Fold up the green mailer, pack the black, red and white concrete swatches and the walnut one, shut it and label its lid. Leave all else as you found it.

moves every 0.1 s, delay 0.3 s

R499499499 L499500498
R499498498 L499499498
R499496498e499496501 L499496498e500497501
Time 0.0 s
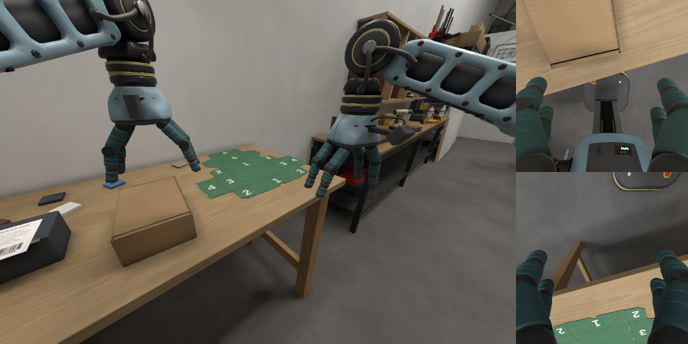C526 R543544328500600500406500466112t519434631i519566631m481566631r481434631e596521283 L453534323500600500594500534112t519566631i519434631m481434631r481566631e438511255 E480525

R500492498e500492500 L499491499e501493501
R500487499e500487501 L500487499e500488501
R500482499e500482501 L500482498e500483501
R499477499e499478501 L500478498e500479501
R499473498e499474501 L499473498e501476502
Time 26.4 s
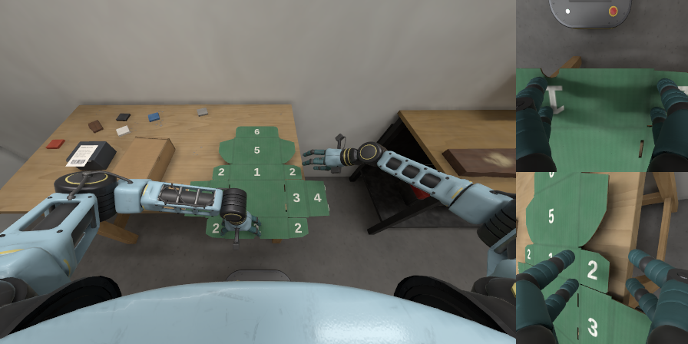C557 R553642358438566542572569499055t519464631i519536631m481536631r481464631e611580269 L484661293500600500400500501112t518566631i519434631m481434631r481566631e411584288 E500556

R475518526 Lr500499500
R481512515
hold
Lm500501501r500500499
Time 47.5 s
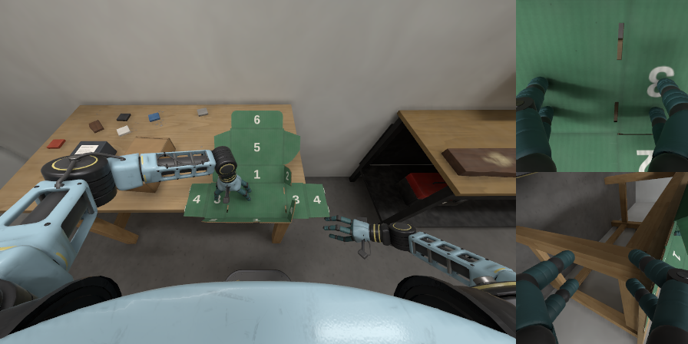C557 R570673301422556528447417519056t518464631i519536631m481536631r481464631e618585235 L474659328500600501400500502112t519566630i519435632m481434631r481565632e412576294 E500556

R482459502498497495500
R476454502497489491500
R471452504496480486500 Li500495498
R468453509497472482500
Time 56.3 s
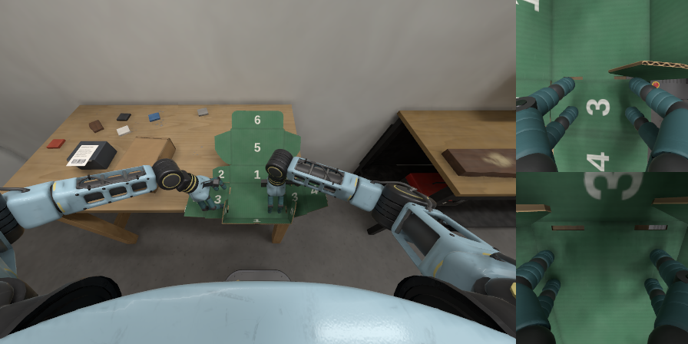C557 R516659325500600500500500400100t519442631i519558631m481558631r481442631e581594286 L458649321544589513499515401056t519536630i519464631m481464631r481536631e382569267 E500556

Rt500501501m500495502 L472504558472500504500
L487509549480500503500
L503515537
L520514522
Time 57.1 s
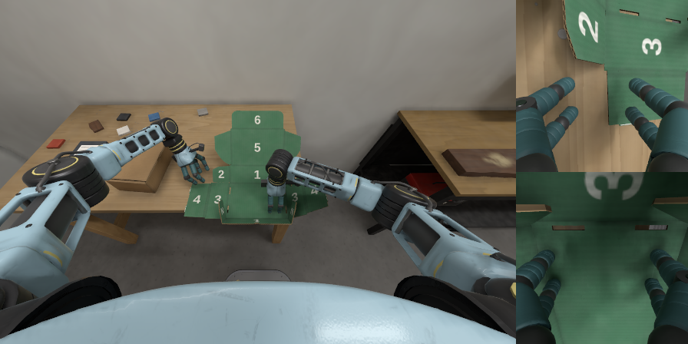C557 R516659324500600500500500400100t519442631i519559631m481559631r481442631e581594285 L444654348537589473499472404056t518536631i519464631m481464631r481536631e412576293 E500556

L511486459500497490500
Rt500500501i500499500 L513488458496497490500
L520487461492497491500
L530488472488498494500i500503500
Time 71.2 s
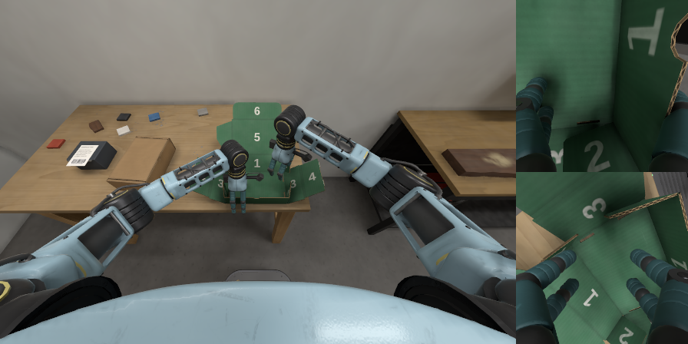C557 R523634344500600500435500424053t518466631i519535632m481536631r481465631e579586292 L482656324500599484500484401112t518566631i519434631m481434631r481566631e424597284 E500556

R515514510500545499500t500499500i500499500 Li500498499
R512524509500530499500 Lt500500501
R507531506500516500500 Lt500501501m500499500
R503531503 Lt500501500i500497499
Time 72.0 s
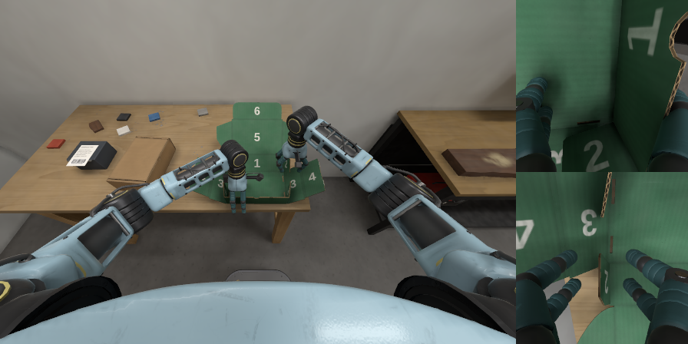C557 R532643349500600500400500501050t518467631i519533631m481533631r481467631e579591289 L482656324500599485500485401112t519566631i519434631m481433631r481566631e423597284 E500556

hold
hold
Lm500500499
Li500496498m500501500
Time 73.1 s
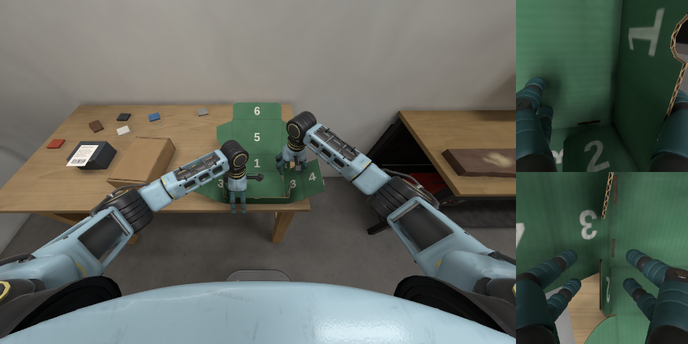C557 R532644348500600500400500500050t518467631i519533631m481533631r481467631e579591288 L482656324499599485500485401112t518566631i519432630m481434631r481567631e423597284 E500556

Rt500480500i500492501m500485497r500515497 Lm500500499
Rt500484500i500492501m500485497r500515497 Lt501500501i500500501
Rt500493499i500490499m500485496r500515496 Li500501501
Ri500490499m500486495r500514495 Lm500501500r500498501
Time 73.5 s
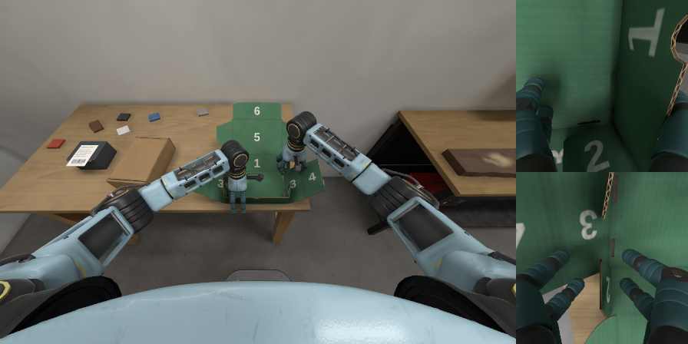C557 R532644348500600500400500500061t518450632i519527632m481526632r481474632e579591288 L482656324499599485500485401112t518566631i519432630m481434631r481567631e424597284 E500556

Ri500490499m500487496r500513495
Ri500490499m500488496r500512495 Li500502500
Ri500490498m500489496r500511495 Lt500498500
Rm500488494r500512494 Lt500497501i500503501m500501501r500499500
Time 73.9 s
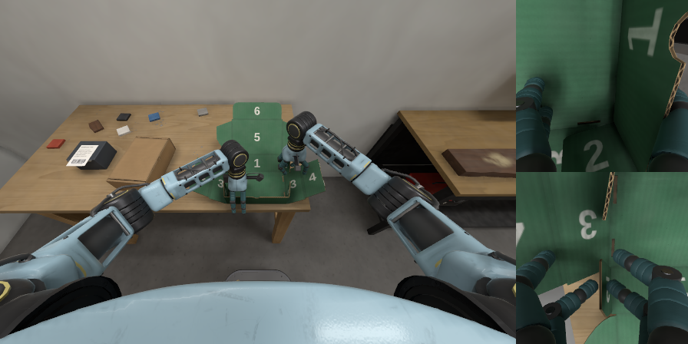C557 R532644348500600500400500500057t518443631i519517632m481509627r481491627e579591288 L482656324500599485500485401112t519568631i519432631m481434630r481566631e424597284 E500556

hold
Ri500498500 Lt500498500i500503501
Li500504501
hold
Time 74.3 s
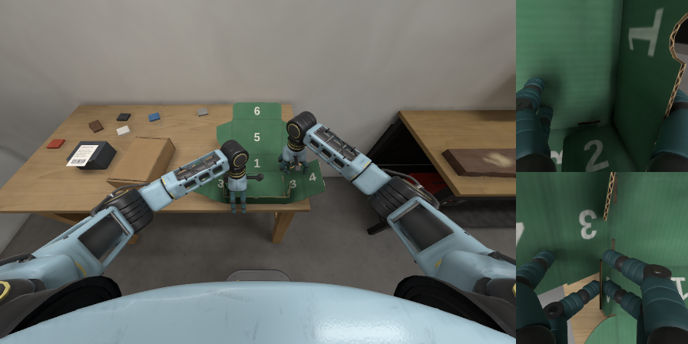C557 R532644348500600500400500500048t518443631i519507630m481507627r481493627e579591288 L482656324500599485500485401112t519565631i519432630m481434631r481565631e424597284 E500556

R497501496
R492502490 Lt500501500i500503502
R487505485
R484507483 Lr500501500
R483510484 Li500504502
R483513485e496505497
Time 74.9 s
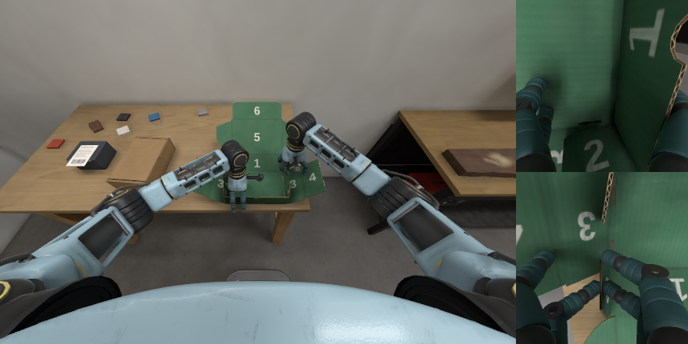C557 R530644346500600500400500500048t518443631i519507630m481507626r481493626e579592287 L482656324499599485500485401112t519566631i519433631m481434631r481565631e423597284 E500556

R486516485 Lt499500500
R492518484 Lr500499500
R496517486
Li500505501
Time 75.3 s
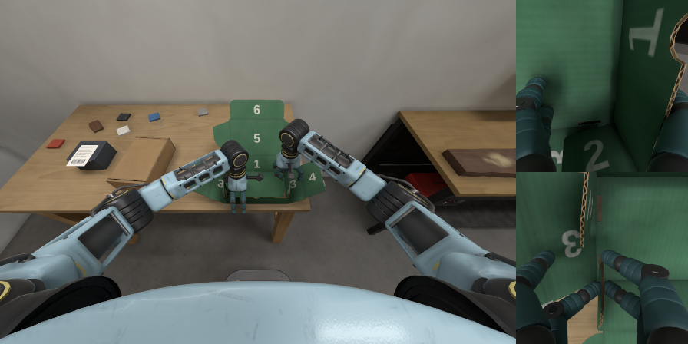C557 R525647342500600501400500500048t518443631i519507630m481507626r481493626e578594286 L482656324500599485500485401112t519566631i519433631m481434631r481567631e424597284 E500556

Lr500499500
hold
Lt501500501m500499501
hold
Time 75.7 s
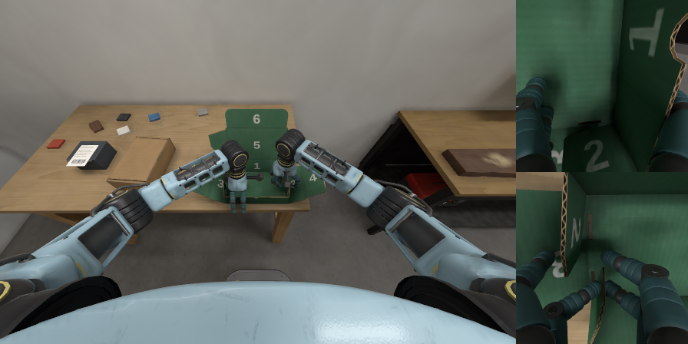C557 R524651337500600501400500501048t518443631i519507630m481507627r481493626e579596284 L482656324500599485500485401112t518566631i519433631m481434631r481566631e423597284 E500556

Rt500510500i500493496 Lm500499500r500500501
R500501500t500525501 Li500504502
Rt500526501i500494496
Rt500524499i500496496 Li500503502
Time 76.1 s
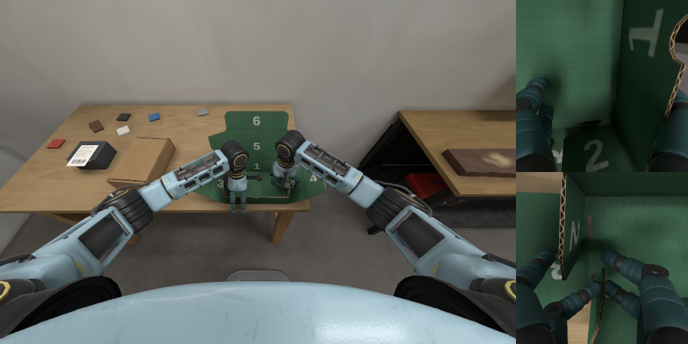C557 R524652337500600500400500501045t518445631i519506630m481507627r481493626e579596284 L482656324499599485500485401112t519567631i519435631m481434632r481566631e423597284 E500556

Rt500521498 Lt500498500r500500499
Rt500519498 Lm500500499
Rt500517497 Li500502501
Rt500517497
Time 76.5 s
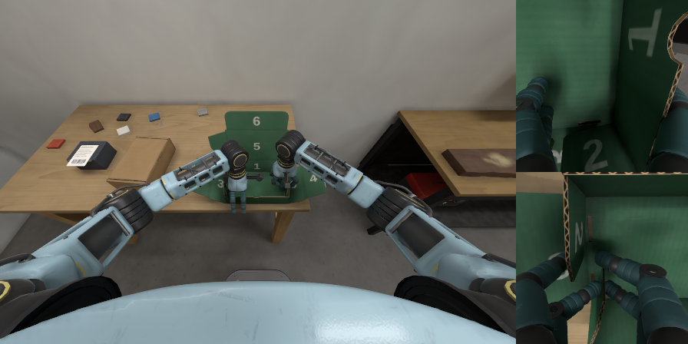C557 R524652337500600500400500500011t518472631i519499625m481507627r481493626e579596284 L482656324500599485500485401112t519567631i519435632m481434632r481566631e423597284 E500556

Rt500517495i500497499 Li500501500
Rt501518493i500493497 Lr500500501
hold
Ri500491496 Lt500501500i500500501
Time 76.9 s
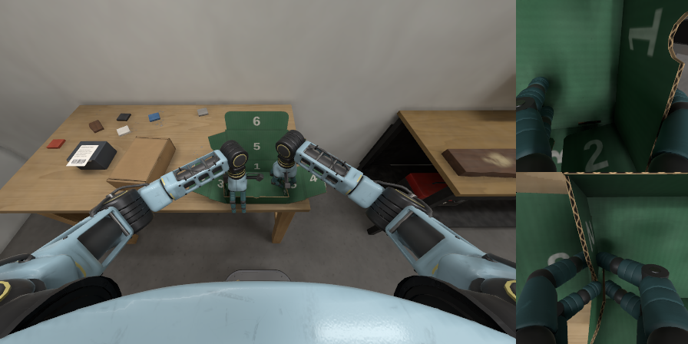C557 R524652337500600500400500500000t518488631i519503626m481507627r481493626e579596284 L482656324500599486500486401112t519565631i519436632m481434631r481566631e423597284 E500556

Ri500489494 Li500499500m500499500
Ri500488493
Ri500487492 Lr500499500
R499503501t500508497i500496500m500496500r500503501 L499498497t500488500i500511500m500513501
R499507501499501500500t500517491i500484492m500483492r500516493 L499484493
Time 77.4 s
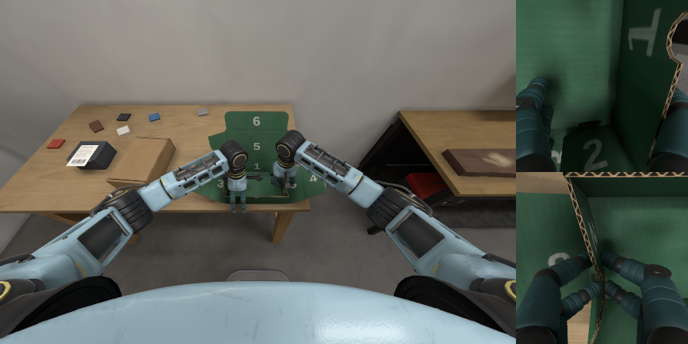C557 R524652337500600500400500500000t519490631i519504626m481507627r481493626e579596284 L482656324500599486500486401112t519566631i519435632m481434631r481566631e423597284 E500556

R499509501t500524486i500474483m500473483r500526484 L500465488t500489499i500512500m500512500
Ri500472481m500472482r500527483 L500447484t500490499i500510499m500510499e489487507
R500506499r500525483 L490441489499504499500t500489498i500510499m500510499e478477510
L472445500500511496500t500488492i500511496m500511495r500501500e466472507
L454452510502523492500t500485486i500512489m500512489e455470499
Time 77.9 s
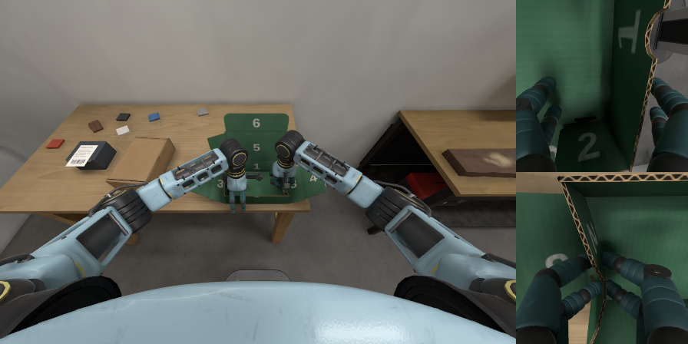C557 R524653337500600500400500501000t518491630i519505627m481507627r481494627e578596283 L482650321500599483500483401091t519553631i519446632m481446632r481565631e421596284 E500556

L443457516504536487500t500485484i500517483m500517483
L437465518507546484500t500493498i500510498m500510499r500489503
L433477519510551482500t500492499i500519495m500519495r500468504
L430489519512552483500t500498497i500504494m500504494r500491500
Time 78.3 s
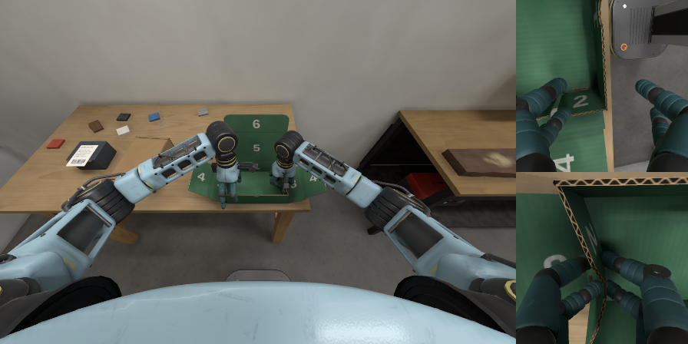C557 R523653337500600500400500501000t518491630i519504627m481507627r481494627e578596284 L473633322503599485484486402060t519536621i519460625m481460625r481566631e408586284 E500556

R502505499 L429498520515552484500i500498494m500498494r500496497
L429507518517552485500i500496494m500496494r500502496
L430515516519552486500i500499497r500496498
L438527511520548484500t500500499r500491495
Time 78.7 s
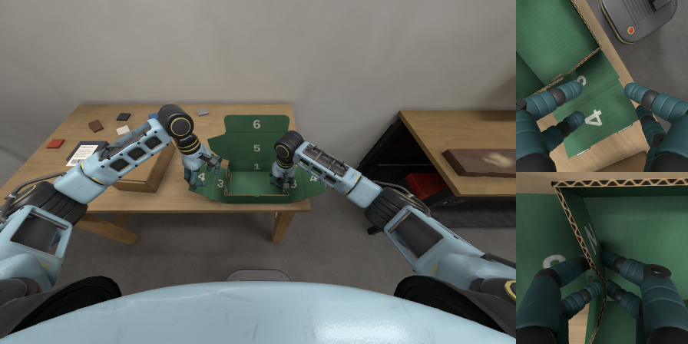C557 R523653337500600500400500501000t518491630i519504627m481507627r481494627e578596284 L451625328516598491433504426037t519528616i519474617m481474617r481549634e392579274 E500556

L451540506520542481500r500489490
Rt501522487m500473481r500526482 L472549502517530476500i500500499r500485484
L496552500511517471500t500496498i500507497m500507497r500485496
L517546500506507471500t500490496i500514493m500515493r500482503
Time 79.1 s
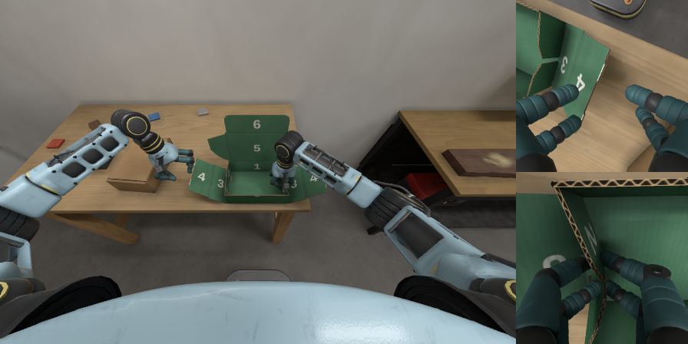C557 R524653337500600500400500501000t518491630i519504627m481507627r481494627e578596284 L430631334532595497408530477041t519529613i519471614m481471614r481545630e383576263 E500556

L532536499502502474500t500501500i500499500m500499500r500497494
L532523499501500482500t500504502r500503494
L523512499501499490500r500507493
Lr500500494
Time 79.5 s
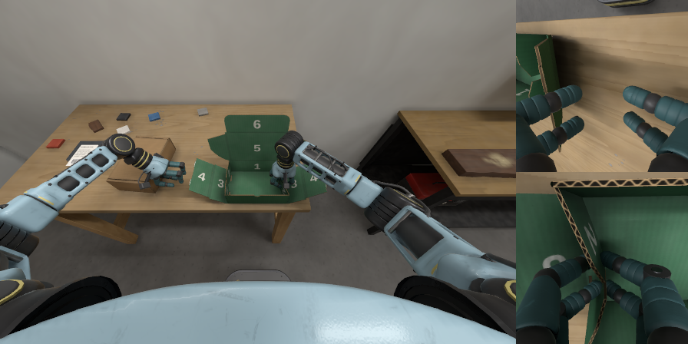C557 R524653337500600500400500501000t518491630i519504627m481507627r481494627e579596284 L429647334560580499420560500027t519523610i519479610m481479610r481527624e387584261 E500556

Li500497501
Rt501521488i499473481m499472481r499526482 L502500499500500500500
Li500499500
L503498500
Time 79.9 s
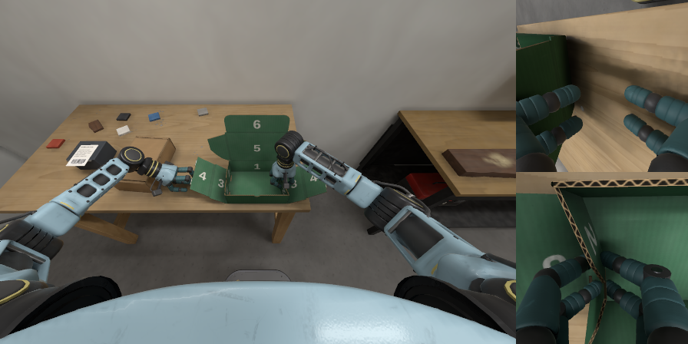C557 R524653337500600500400500501000t518491630i519504627m481507627r481494627e578596284 L435651334569572500428569500040t519528613i519472613m481471613r481530614e389588261 E500556

L510491501500500501500
L519484502500500502500
L526480502500500504500
L530479501500500506500
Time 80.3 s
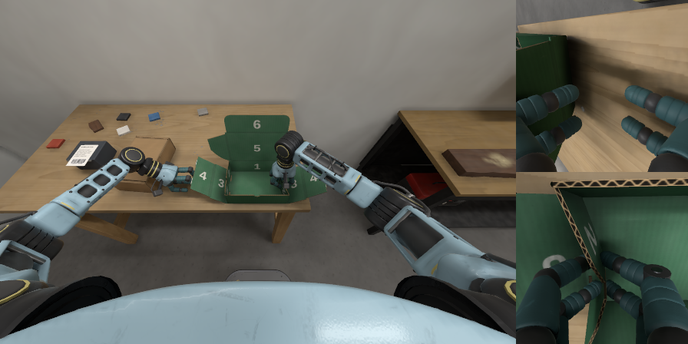C557 R524653337500600500400500501000t518491630i519504627m481507627r481494627e578596284 L437650334569573500427569500041t519528613i519471613m481471613r481528613e389587262 E500556

L532479501500500508500
L533481500500500509500
L535483500500500510500
L536487499500500510500
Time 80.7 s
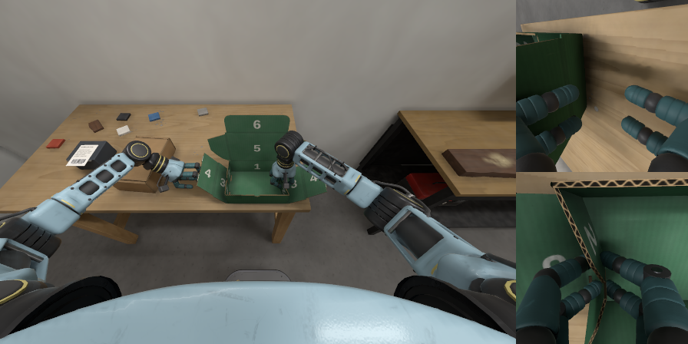C557 R524653337500600500400500501000t518491630i519504627m481507627r481494627e578596284 L445644335564576500424564500041t519528613i519471613m481471613r481528613e389586263 E500556

L535491499500500512500
L534496499500500513500
R502503499 L533499500500500511500
R502501499t501520489i499473481m499472480r499526481 L532501500500500509500
